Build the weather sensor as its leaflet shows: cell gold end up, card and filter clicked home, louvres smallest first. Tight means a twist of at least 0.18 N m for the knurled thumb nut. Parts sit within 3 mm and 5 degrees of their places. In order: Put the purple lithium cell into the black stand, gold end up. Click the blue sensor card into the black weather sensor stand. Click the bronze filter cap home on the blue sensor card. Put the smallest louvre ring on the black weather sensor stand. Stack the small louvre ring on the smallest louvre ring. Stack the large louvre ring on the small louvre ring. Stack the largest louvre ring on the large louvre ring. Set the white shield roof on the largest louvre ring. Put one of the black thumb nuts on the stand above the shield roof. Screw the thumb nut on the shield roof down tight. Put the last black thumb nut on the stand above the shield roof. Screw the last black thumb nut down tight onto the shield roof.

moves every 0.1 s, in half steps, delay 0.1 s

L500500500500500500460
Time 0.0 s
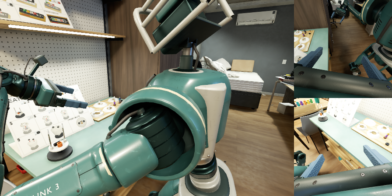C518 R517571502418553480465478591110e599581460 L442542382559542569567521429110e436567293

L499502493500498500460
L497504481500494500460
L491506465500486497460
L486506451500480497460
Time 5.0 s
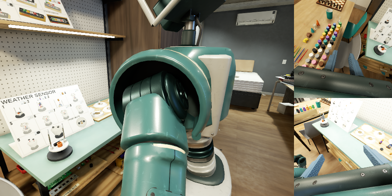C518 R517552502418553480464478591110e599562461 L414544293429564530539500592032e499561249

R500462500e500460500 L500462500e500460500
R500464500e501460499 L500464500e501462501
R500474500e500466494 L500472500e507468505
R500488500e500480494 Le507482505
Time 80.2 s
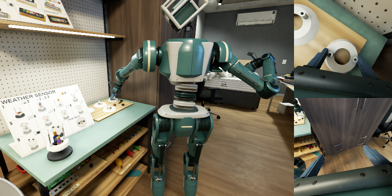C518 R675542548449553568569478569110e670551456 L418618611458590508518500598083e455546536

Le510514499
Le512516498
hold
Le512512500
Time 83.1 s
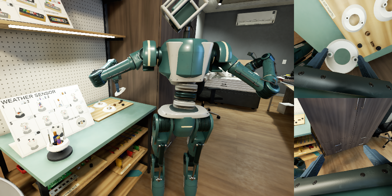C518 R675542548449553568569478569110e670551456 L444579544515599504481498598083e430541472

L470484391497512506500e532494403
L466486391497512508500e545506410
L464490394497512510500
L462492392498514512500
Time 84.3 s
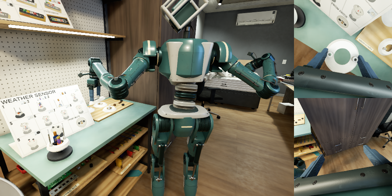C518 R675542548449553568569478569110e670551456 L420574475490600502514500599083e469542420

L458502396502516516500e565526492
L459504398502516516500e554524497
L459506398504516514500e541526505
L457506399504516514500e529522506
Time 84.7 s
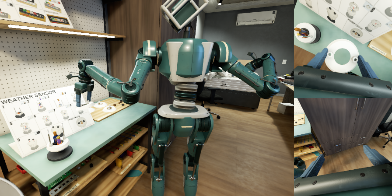C518 R675542548449553568569478569110e670551456 L411574453480598506526500597083e483547418

L457508401504516516500e521512503
L457508401504516516500e509516509
L459510402504516516500e497512508
L458514407506516515500e487506506
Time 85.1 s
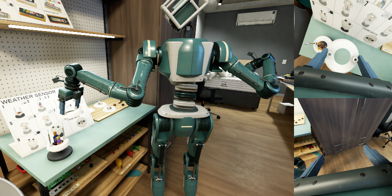C518 R675542548449553568569478569110e670551456 L401576430471595512538500593083e487551419

L461516416506514513500e482500504
L469516433503512510500e482494500
L478518456501508508500e486496500
L487518477501504506500
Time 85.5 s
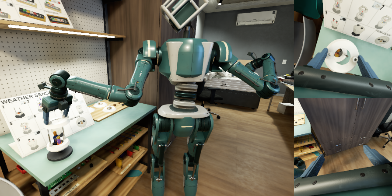C518 R675542548449553568569478569110e670551456 L394580413464591519547500588083e484550420

L495514491
L498508498
hold
hold
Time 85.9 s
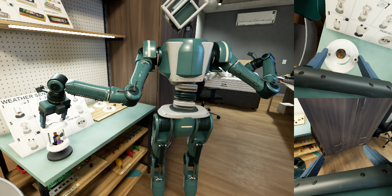C518 R675542548449553568569478569110e670551456 L393582411463591520548500588083e483551420

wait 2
L500502502500500502500
L500504502
hold
L500504500
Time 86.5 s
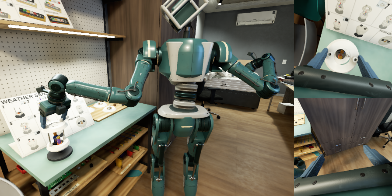C518 R675542548449553568569478569110e670551456 L393583412462590520548501588083e484551420

L500508500
L502510500
L502508500
L500508500
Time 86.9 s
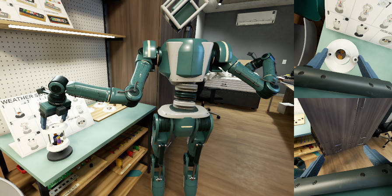C518 R675542548449553568569478569110e670551456 L393584412462590520548501588083e484552421

L500508500
L500506500
hold
hold
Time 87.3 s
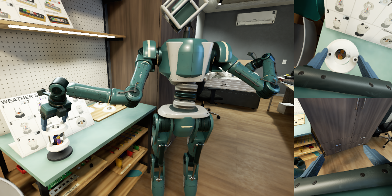C518 R675542548449553568569478569110e670551456 L393586412462590520548501588083e484552421

hold
L500508500
L500516500
L500524500
L500528500
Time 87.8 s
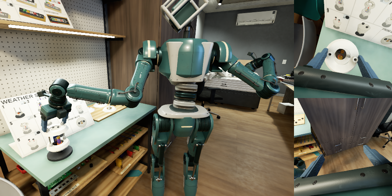C518 R675542548449553568569478569110e670551456 L393588412462590520548501588083e484553421

L500532500
L500534500e500516512
L500536500e498518514
L498534500
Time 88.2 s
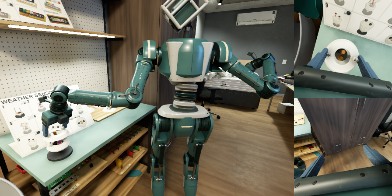C518 R675542548449553568569478569110e670551456 L393595412462590520548501588083e484556423

L500530502
L500524500
L500516500
L500512500
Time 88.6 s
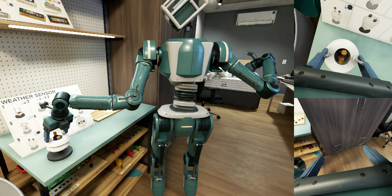C518 R675542548449553568569478569110e670551456 L393601412462590520548501588083e484558425

hold
hold
hold
L500500500500500500515
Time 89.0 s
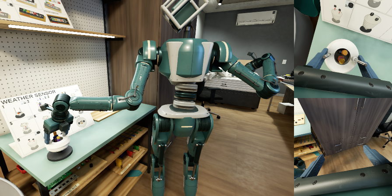C518 R675542548449553568569478569110e670551456 L393603412462590520548501588083e484558425

hold
hold
hold
hold
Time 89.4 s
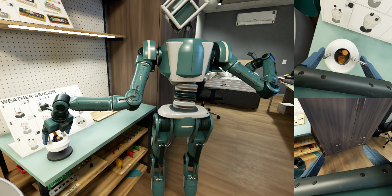C518 R675542548449553568569478569110e670551456 L393603412462590520548501588098e484558425

hold
L506488497
L511474495
L519456490
L525442493
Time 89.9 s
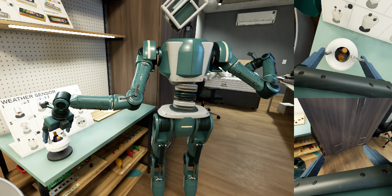C518 R675542548449553568569478569110e670551456 L395599411462590520548501588098e485557424

L532434516499496496500e527490489
L538432544497490490500e525496493
L537442568495488489500e522500497
L533454582494486487500e510502501
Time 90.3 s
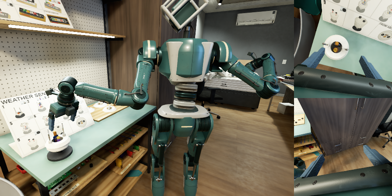C518 R675542548449553568569478569110e670551456 L402584416465592516544501590098e491555421

L526466593496486488500e497506504
L521476598497488490500e487510508
L515486603499488490500e477514513
L510492606499488492500e468518520
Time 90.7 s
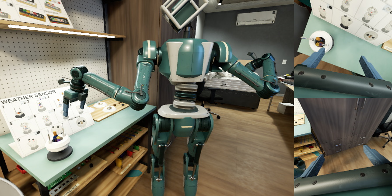C518 R675542548449553568569478569110e670551456 L408578436471595510534501594098e492556422

L506500606499490496500e465522525
L505508604500490498500e465524529
L505512602502490500500e466512520
L503516602502490500500e466502514
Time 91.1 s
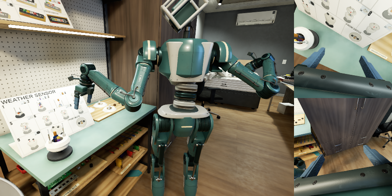C518 R675542548449553568569478569110e670551456 L409578459473596507526501597098e485561427

L505520602500488502500e461498511
L507522602501488504500e458498516
L507522602502488504500e454496516
L509524602502488504500e448498523
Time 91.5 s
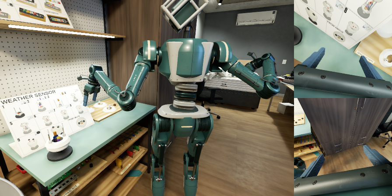C518 R675542548449553568569478569110e670551456 L411583482470595504518501598098e476561430

L511526599503488506500e443496527
L513526599503488506500e438492534
L515526599501486506500e426480538
L515528599501486506500e415466543
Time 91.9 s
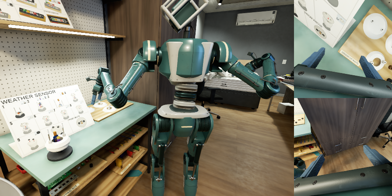C518 R675542548449553568569478569110e670551456 L413588504467594502508500600098e464560437

L515530599503486506500e408458554
L517532599502486504500e406452571
L518532596501486504500e412450586
L518532594501486506500e424454600
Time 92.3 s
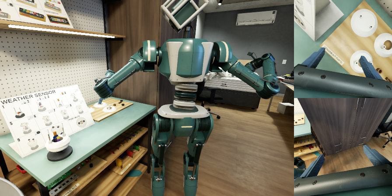C518 R675542548449553568569478569110e670551456 L417595526462593499497500600098e444551449

L515534589503486506500e443464602
L514534579502486504500
L513534567500488502500
L511534555500492502500e506528562
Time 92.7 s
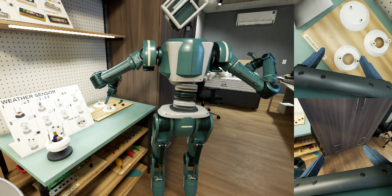C518 R675542548449553568569478569110e670551456 L420603544458591494487500599098e431544471

L509530537e505518540
L504524518502498500500e503506520
L503514506e501500506
L502506502
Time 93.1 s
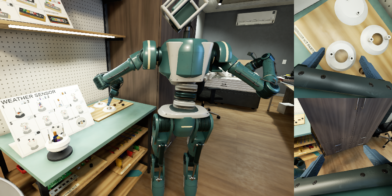C518 R675542548449553568569478569110e670551456 L422609550458590493483500599098e432548481

hold
hold
L500510500
L500522500
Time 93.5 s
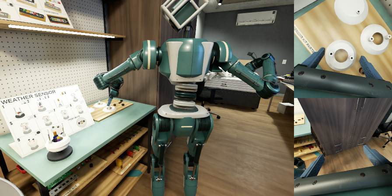C518 R675542548449553568569478569110e670551456 L422609550458591493483500599098e432548481

L500530500
L500532500500502500500
L500526500
L500518500
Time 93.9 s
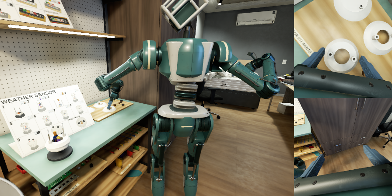C518 R675542548449553568569478569110e670551456 L422616550458591493484500599098e434550481

hold
hold
hold
L500500500500500500460
L500500500500500500460
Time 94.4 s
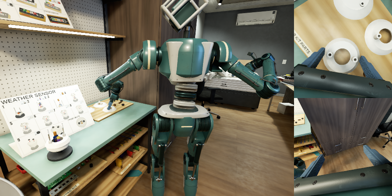C518 R675542548449553568569478569110e670551456 L422617550458591494484500599098e434551481

L500500500500500500460
L500500500500500500460
L500500500500500500490
L500500500500500500490
L500500500500500500490
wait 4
L500486500
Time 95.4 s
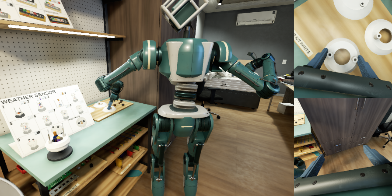C518 R675542548449553568569478569110e670551456 L422617550458591493484500599082e434551481

L502472502500496498500
L505462507501490492500
L509458511504486485500
L511458511505482479500
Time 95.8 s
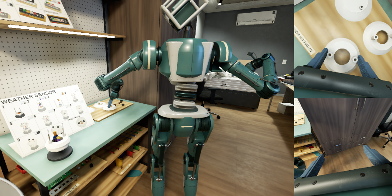C518 R675542548449553568569478569110e670551456 L423612551461592492481500598082e433550482

L513458508507478475500
L512458502508478471500
L512458496510480470500
L508454483512484470500
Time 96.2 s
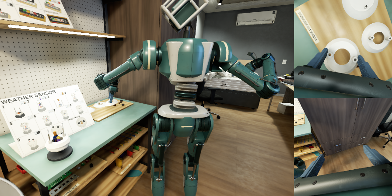C518 R675542548449553568569478569110e670551456 L425603553479598493466500594082e432548481

L502450469512488470500
L496446450512494468500
L491444431512500470500e513496426
L485448415511508476500e511478416
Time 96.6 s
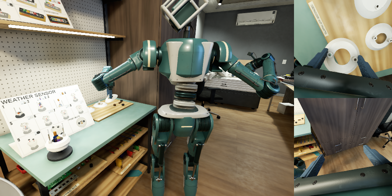C518 R675542548449553568569478569110e670551456 L426592546503600501458500591082e433547471

L482454410508512483500e512470418
L480460406502516488500e519482429
L480466404501518492500e529498440
L477474400500518498500
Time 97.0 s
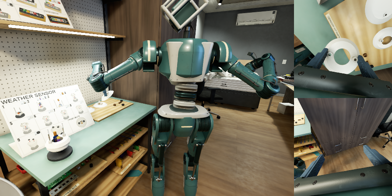C518 R675542548449553568569478569110e670551456 L422581526518598507465500594082e437543454

L477478396498520502500
L477482396497520504500
L475488396497520506500
L474492394497522510500
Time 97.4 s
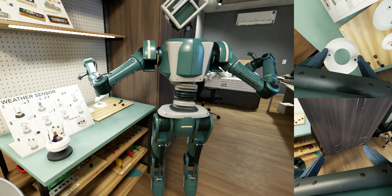C518 R675542548449553568569478569110e670551456 L417576504518598504479500598082e445544441

L474492394498522512500
L474494394498522514500
L473496397498522516500e555498455
L472498395498522518500e559500458
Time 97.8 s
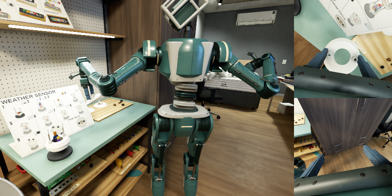C518 R675542548449553568569478569110e670551456 L411574481510600501495499600082e455541429

L474500394499522520500
L475502396501522520500
L473502397503524522500e561508474
L473504397503524522500e559528488
